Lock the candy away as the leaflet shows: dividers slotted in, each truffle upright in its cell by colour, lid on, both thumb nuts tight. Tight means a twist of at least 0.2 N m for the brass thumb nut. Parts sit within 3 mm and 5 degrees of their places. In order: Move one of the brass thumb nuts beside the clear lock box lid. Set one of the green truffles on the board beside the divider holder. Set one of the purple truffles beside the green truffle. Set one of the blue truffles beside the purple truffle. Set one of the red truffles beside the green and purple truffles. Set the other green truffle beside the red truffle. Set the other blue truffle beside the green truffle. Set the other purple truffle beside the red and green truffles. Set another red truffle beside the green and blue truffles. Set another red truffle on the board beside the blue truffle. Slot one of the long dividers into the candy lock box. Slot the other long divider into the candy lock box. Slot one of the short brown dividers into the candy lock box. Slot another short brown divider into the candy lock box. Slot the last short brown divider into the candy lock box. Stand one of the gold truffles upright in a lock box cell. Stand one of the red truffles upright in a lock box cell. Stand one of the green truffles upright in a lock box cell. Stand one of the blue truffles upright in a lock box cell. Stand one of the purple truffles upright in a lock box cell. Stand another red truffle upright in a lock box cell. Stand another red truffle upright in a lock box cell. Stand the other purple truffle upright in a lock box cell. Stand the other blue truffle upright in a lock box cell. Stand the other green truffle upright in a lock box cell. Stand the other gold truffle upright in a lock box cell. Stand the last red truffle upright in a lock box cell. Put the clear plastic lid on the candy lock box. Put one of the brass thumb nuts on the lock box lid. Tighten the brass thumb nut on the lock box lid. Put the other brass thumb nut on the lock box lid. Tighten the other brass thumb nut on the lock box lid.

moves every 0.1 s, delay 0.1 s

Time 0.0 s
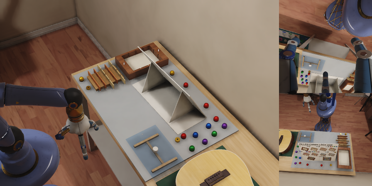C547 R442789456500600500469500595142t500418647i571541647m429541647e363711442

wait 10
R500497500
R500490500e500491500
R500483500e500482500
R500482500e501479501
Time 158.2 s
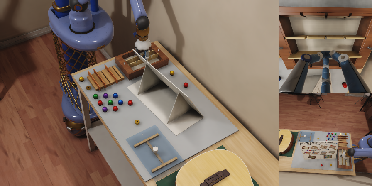C547 R507842636502600500600498501000t500494645i505503645m491506646e474728692

R500505500
R500505500
R500505500
R500505500
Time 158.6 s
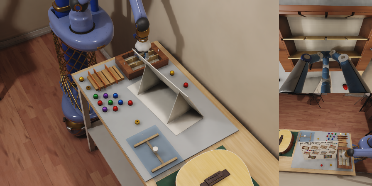C547 R507844636502600500600498501000t500494645i505503645m491506646e475729691

hold
R500501499
R500500500
hold
hold
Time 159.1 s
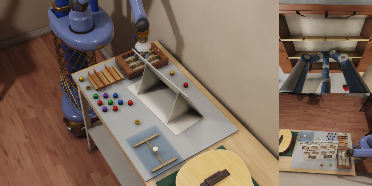C547 R507845636502600500600498501000t500494645i505503645m491506646e475729691

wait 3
R500500499t500522484i473485475m529482475
Rt500514490i481489484m522487484
Rt500501498i496498496m507495495
Rt500493501i506504501m497501500
Rt500492502i507505502m496502501
Rt500493502
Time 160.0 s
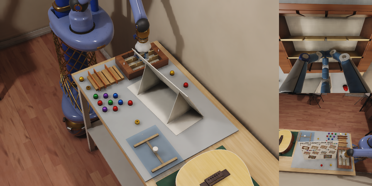C547 R507845636502600500600498501007t500488646i509504645m489506646e475729691

Rt500495501i504504502m497501501
Rt500499500i502501500m499500500
hold
Rt500501500m501500500
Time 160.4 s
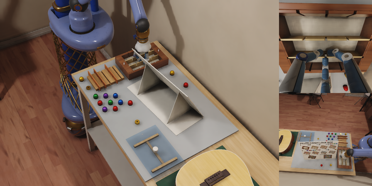C547 R507845636502600500600498501014t500485647i513507646m487507647e475730691

Rt500501500
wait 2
R496489499500502500500t500498500i501501501m498501500
R492479497500504500500
R490480496500510500500i501501500
R489487495500516501500
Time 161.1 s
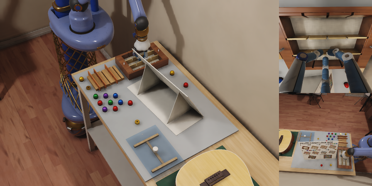C547 R505841635502600500600498498015t500484647i514508647m487508647e473727691

R487491494500518501500
R484492492500519501500
R480492491501519500500e498498502
R478493490501519500500e498498501
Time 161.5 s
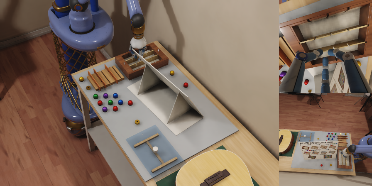C547 R498835632502600499595498468017t500483647i514508646m486508647e470724693

R478494490500519501500e497497499
R478495490500519501500e497498498
R479496490500519501500
R480496491500518501500
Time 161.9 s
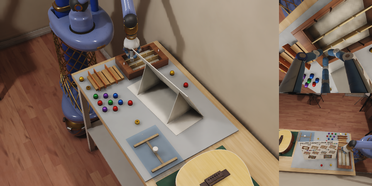C547 R488833628501600499581498442017t500483647i514508646m486508647e468723692

R481496491500518500500
R481496491501519500500
R480496491501519501500
R480496491500519501500e503502498
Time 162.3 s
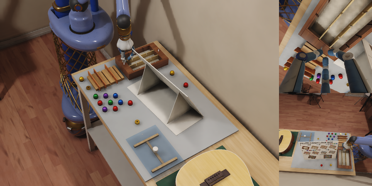C547 R481831624501600500564499424017t500483647i514508646m486508647e468722691

R480497491500519501500e504503497
R479498491500518501500e503503495
R480499491500518500500e502503494
R482500491500519500500
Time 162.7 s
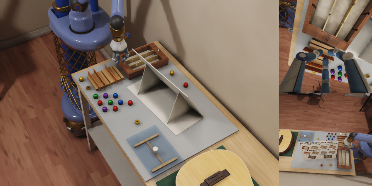C547 R472830620500600500540500408017t500483647i514508646m486508647e469723689

R485503492500519501500
R486505493500518501500
R486511494500515500500
R487517494500511500500
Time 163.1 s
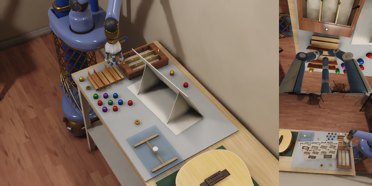C547 R464832616500600500509500400017t500483647i514508646m486508647e471726684

R491519496
R496517498500501500500
R499510500e505507496
R500503500
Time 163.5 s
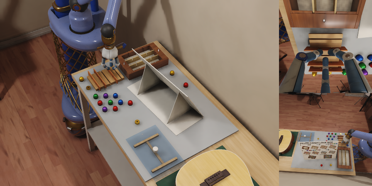C547 R460839614499600500502500400017t500483647i514508646m486508647e473730680

hold
hold
hold
hold
R500509500
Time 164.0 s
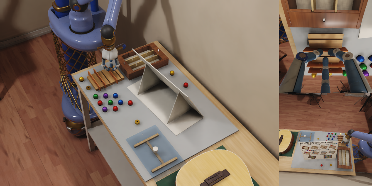C547 R460840614500600500502500400017t500483647i514508646m486508647e473730680

R500518500
R500517499
R499513500
hold
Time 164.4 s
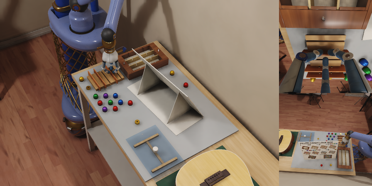C547 R460846614499600500502500400017t500483647i514508646m486508647e475733676

R500502500
hold
hold
Rt500503500i498499500m503498500
Rt500505500i496498500m505497500
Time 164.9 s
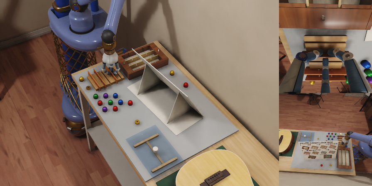C547 R460847614500600500502500400016t500484647i514508646m486508647e475733676

Rt500505500
Rt500506500i496498500m505497500
Rt500506500i496498500m505497500
Rt500500499i496498500m501500499
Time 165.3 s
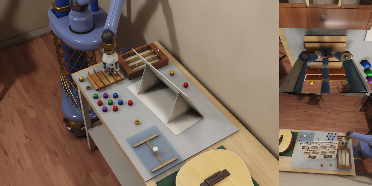C547 R460847614500600500502500400007t500490647i510506647m490506648e475733676

Rt500499499i495497500
Ri495497499
Rt500502499i498500499m504498498
Rt500511495i487493491m516491491
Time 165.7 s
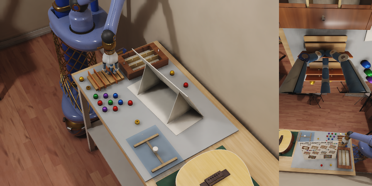C547 R460847614500600500502500400005t500489646i507503647m489507647e475733676

Rt500520489i477488481m527484481
Rt500525484i470484473m533481473
hold
Ri472485475
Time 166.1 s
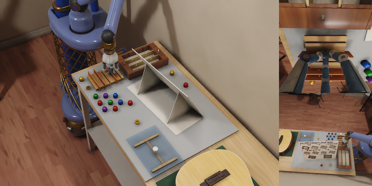C547 R460847614499600500502500400000t500493645i505502645m491506646e475733676

hold
hold
R500489500
R500478500
R499478500
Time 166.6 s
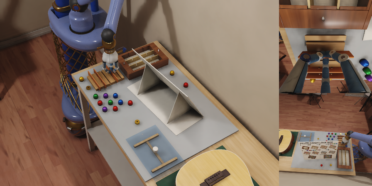C547 R460844614500600500502500400000t500493645i506502645m492506646e475732677

R500484500e497494507
R500492500e500498504
Re500500501
hold
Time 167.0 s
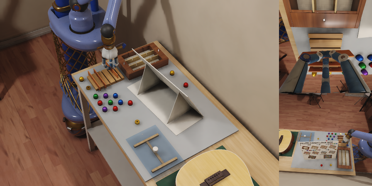C547 R460838615500600500502500400000t500493645i506501645m492506646e473729680

hold
R500499500
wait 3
R506488504
R514477508
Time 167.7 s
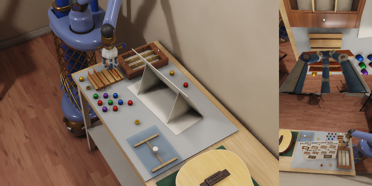C547 R460838614500600500502500400000t500493645i506501645m492506646e473729680

R527479516500501500500e500495529
R540487524500502500500e506501534
R546495528500502501500e508505533
R546499528500502500500e508507530
